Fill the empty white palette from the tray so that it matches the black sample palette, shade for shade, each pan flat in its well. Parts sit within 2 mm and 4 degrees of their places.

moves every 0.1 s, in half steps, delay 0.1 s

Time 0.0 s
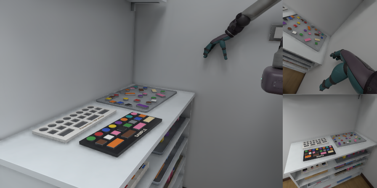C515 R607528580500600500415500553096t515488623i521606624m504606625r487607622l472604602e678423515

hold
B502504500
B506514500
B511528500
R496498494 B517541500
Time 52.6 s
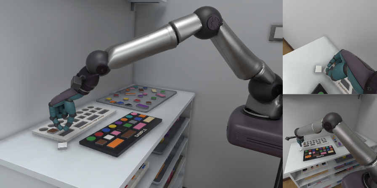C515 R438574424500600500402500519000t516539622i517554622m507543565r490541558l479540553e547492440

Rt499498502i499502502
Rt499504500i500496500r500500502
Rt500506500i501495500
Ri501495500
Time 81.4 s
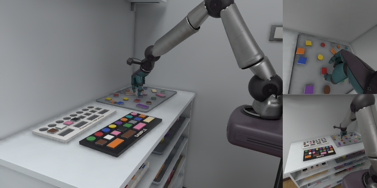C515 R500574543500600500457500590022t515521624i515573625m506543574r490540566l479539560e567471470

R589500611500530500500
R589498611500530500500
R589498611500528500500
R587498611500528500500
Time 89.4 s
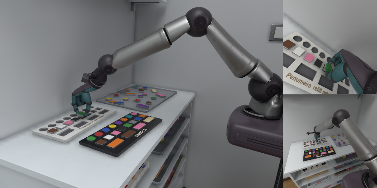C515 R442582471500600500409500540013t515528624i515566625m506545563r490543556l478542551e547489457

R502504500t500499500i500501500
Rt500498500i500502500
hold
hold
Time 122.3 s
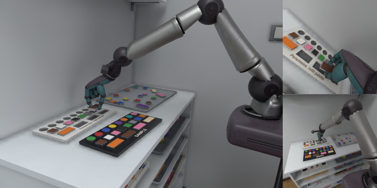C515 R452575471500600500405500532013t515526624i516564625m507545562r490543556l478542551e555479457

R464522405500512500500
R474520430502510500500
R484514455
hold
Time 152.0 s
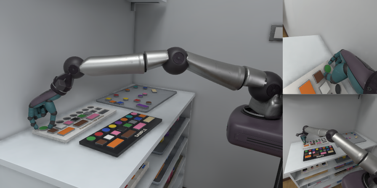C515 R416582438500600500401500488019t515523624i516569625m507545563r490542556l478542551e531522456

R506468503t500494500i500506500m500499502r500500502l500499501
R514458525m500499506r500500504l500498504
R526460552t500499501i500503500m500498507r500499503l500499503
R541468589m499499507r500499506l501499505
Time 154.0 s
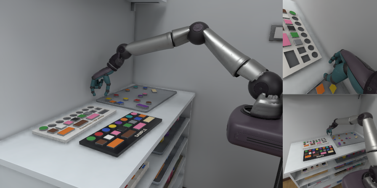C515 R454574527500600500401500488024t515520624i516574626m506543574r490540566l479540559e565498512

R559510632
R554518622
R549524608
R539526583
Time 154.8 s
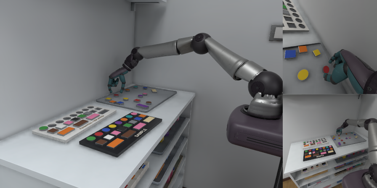C515 R468580558500600499401500488024t515520624i516574626m506543574r490540566l479540559e571509524

hold
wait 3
R500498496
hold
hold
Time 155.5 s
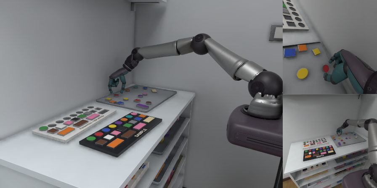C515 R468580558500600500401500488024t515520624i516574626m506543574r490540566l479540559e571509524

hold
hold
R502510498
R502520498
R502524498
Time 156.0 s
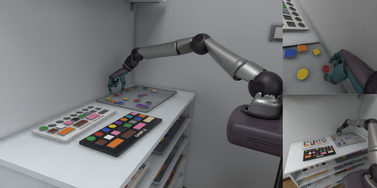C515 R468581558500600500401500488024t515520624i516574626m506543574r490540566l479540559e571509524

R502520500t499504500i499495500
R502512500
Rt500504500i500495500
R502502500t500504500i500494500
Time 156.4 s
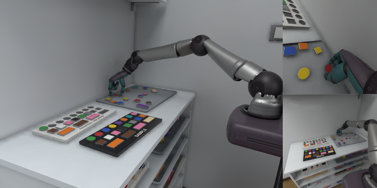C515 R468584558500600500401500488018t515523624i515570626m506543574r490540566l479540559e571511524

Ri500494500
Rt500503500i500494500
Rt500501500i500496499
Rt501506499i501493498m500500498r500500499l500500499
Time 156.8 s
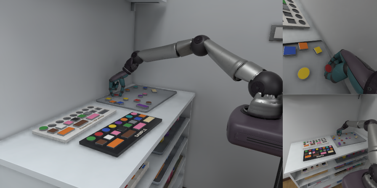C515 R468584558500600500401500488015t515525624i515566626m506543574r490540566l479540559e571511524

Rt501511498i502489497m500500497r500500497l500500497
Rt501512497m500500497
Rt501513497i502488497m500500497r500500497
R502490498i501488497m500500497r500500497l501501498
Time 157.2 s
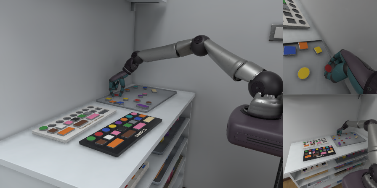C515 R468585558500600500401500488014t515526624i516566626m506544571r490540563l479540556e571511524

R502472498m500500497l501501498
R495456486m500500497r500500497l501501498
R487450467m500500497l500500498
R475456436m500500497r500501497l500500498
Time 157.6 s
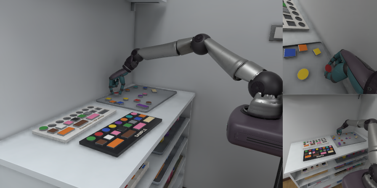C515 R467579557500600500401500488014t515526624i515565626m506544567r490540560l479541554e571508523

R462468407
R452476386m500501497r500501498l500501498
R450484378
R450490376
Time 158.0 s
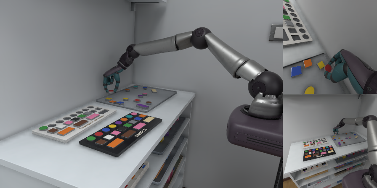C515 R460575540500600500401500488014t515526624i515565626m506544563r490541557l478541551e567501516

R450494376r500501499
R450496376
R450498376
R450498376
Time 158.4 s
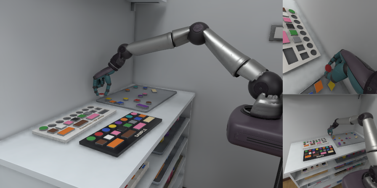C515 R451574519500600500401500488014t515526624i515565626m506545563r490542556l478542551e561497507

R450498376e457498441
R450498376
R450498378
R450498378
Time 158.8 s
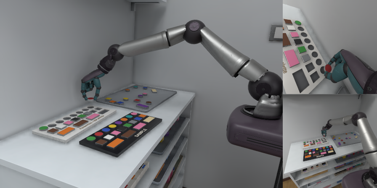C515 R442574498500600500401500488005t516532623i516559624m506545563r490542556l478542551e553496496

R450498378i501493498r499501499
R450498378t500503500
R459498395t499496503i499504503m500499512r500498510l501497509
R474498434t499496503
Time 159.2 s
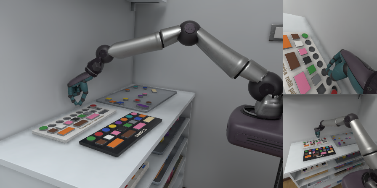C515 R433574477500600500401500488000t516537622i517554623m506544565r490542558l479540553e545498484

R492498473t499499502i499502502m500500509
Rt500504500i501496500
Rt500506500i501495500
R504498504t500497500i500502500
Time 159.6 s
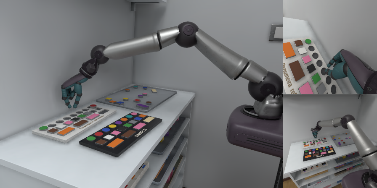C515 R431574474500600500401500488000t515538624i517554626m506544574r490540566l479539560e544499481

R514498521t500482500i499519500
R528498546
R547500580
R561502605i499505500
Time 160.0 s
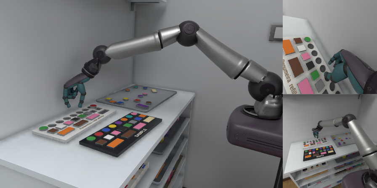C515 R435574480500600500401500488021t515521624i516572626m506544574r490540566l479539560e547497485

R565508613
R563516605
R549518582
R537516559
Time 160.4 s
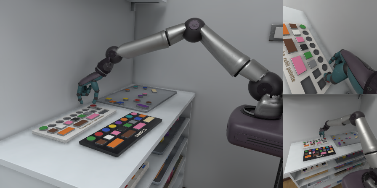C515 R445577498500600500401500488024t515520624i515573626m506544574r490540566l479539560e555494497

R521510532
R511504515
hold
hold
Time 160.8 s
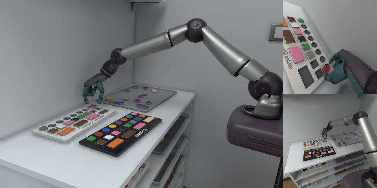C515 R447578502500600500401500488024t515520624i515573626m506544574r490540566l479539560e557494500

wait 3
R502498502
hold
hold
R504506500
R504514500
R504520500
R502518500t500505500i500494500
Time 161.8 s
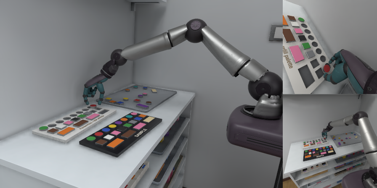C515 R447580502500600500401500488024t515520624i515573626m506544574r490540566l479539560e556495500

R502512500
R502506500t500505500i500493500
Rt500504500i500493500
Rt500504500i500496500
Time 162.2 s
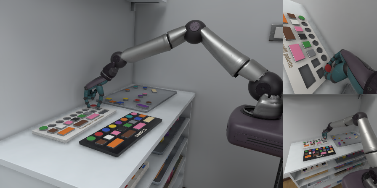C515 R447582502500600500401500488016t515525624i515567626m506544574r490540566l479539560e556496500

Rt500503499i501495498l500501499
Rt500507498i501491497m500500498r500500498l500501498
Rt501511497i502488496m500500497r500500497l501500497
Rt501512497m500500497r500500497l501500497
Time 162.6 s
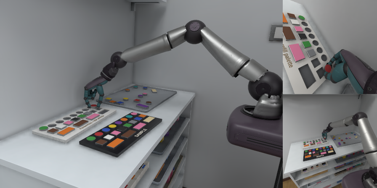C515 R447582502500600500401500488014t515525624i515565625m506544573r490540564l479539558e556496500

Rm500500497r500500497
Rm500500497r500500497l500500497
R502488500m500500497r500500497
R502468500
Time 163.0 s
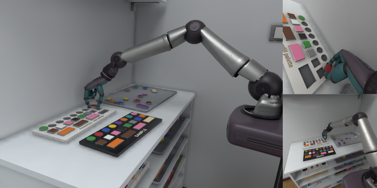C515 R447582502500600500401500488014t515525624i516565625m507544569r490540561l479539555e556496500

R497454490500498500500m500500497r500501497l500501498
R487456469500496500500
R473470442500494500500
R459482415500490500500m500500497r500501498l500501498
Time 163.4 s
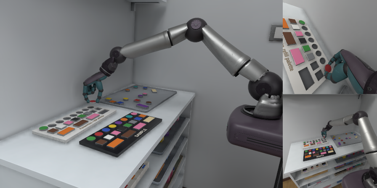C515 R445576498500600500401500486014t515525624i516565625m507544566r490541558l479540553e555494497

R451488398500490500500
R447492388500488500500
R446494386500488500500m500501499r499501499l500501499
R446496386500488502500
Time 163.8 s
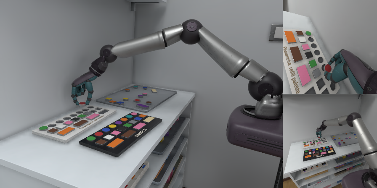C515 R436574480501600500402500480014t515525624i516565625m507544563r490542556l478541551e548498488

R446498386500488502500
R446504386500490502500
R449510392500490500500
R454520401500488500500
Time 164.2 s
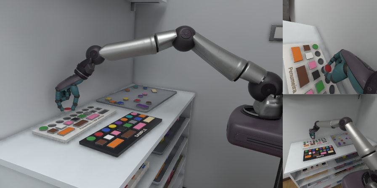C515 R427575461500600500404500474014t515525624i516565625m507545563r490542556l478542551e539506477

R461522419500490502500
R473522440500492502500
R483514461500494502500
hold
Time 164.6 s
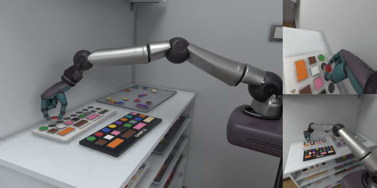C515 R421579449500600500405500468014t515525624i516565625m507545563r490542556l478542551e534515469

hold
hold
hold
R502506500
R500512500
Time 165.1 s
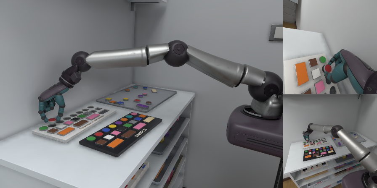C515 R420579448500600500405500468014t515525624i516565625m507545563r490542556l478542551e533517468

R500516500
R500514502t502509498i501492498
R502508502t500503500i500497500
Rt500499500i500501500
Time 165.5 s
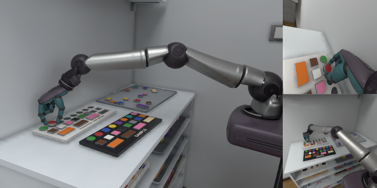C515 R420582448500600500405500468015t516525624i515566625m507545563r490542556l478542551e533518468

Rt499497500i500503500
R504500500t500497500
hold
Rt500499500i500502500
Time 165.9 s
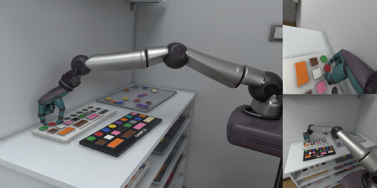C515 R420582448500600500405500468019t515522624i516568625m507545563r490542556l478542551e533518468

Ri500502500
Ri500503500
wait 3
R502482502
R504468504t500498500i500505501m500499502r500499502l500499501
R514458523500504500500i500505500m500499506r500499504l500499503
R530460548500508500500i500503500m500498507l501498506
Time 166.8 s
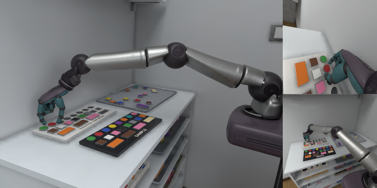C515 R420580448500600500405500468022t515521624i515573626m507544564r490542557l478541551e533516468

R547468580500512500500m500499507r500499507l500499504
R561476603500514500500i500499500m500500505r500499505
R568484617500514500500r500499505l500500502e557428580
R570490621500516500500m499501502r500500502
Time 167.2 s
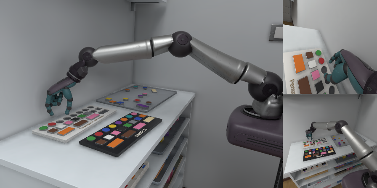C515 R427575461500600500403500474023t515520624i515574625m507543573r490540564l478540556e541503479

R570494621500516500500
R570496623500516500500m500500501r500500501l501500502
R572496622500514500500
R572498622500514500500
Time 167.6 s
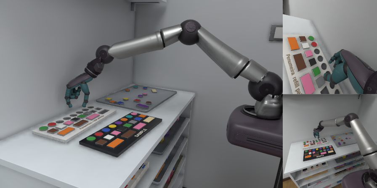C515 R439574482499600500401499483023t515520624i516574625m506544574r490540566l478540558e551494490

R570498623500514500500l500499501
R570498623500516498500
R570498623500516498500
R570498623500516498500
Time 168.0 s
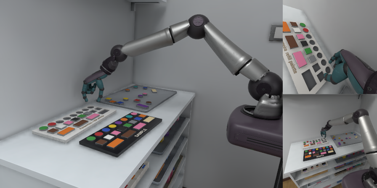C515 R450574503500600500400500492023t515520624i516574625m506543574r490540566l478539560e561489499

R570498623500516500500
R570498623500516500500
R570498621500516500500
R570498621500514500500
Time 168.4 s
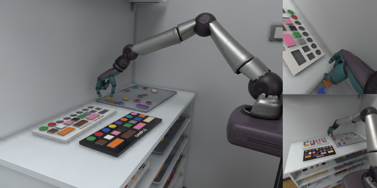C515 R462574523500600500400500501023t515520624i516574625m506543574r490540566l478539560e570488507

R570498621500514500500
R570500623500514500500
R570498623500516500500
R568498623500516500500
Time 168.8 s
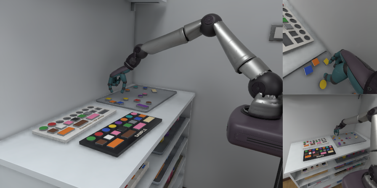C515 R474574544500600500400500510023t515520624i516574625m506543574r490540566l478539560e578489514

R568498623500516500500
R568500621500516500500e540526543
R570500621500516500500
R570498621500516500500
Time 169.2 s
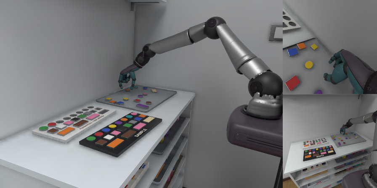C515 R485574565500600500402500519023t515520624i516574625m506543574r490540566l478539560e585492521

R570498623500514500500
R568498621500514500500
R568504621502516500500
R568508619502516500500
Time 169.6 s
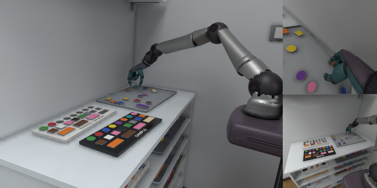C515 R497574586500600499404500528023t515520624i516574625m506543574r490540566l478539560e590498527

R565518611502516500500
R558526598500514500500
R544528575500512500500
R530524552500510500500
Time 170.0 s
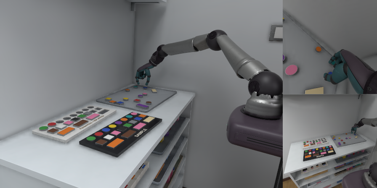C515 R507578604500600500407500536023t515520624i516574625m506543574r490540566l478539560e591507533

R516514527
hold
hold
hold
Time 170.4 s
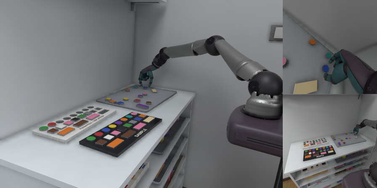C515 R510580609500600500408500539023t515520624i516574625m506543574r490540566l478539560e591510534

hold
hold
hold
R500496496
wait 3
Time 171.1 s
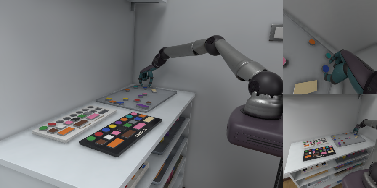C515 R510580609500600500408500539023t515520624i516574625m506543574r490540566l478539560e591510534

R500510496
R500520496
R500524496
R502520498t500504500i499495500
R502512498
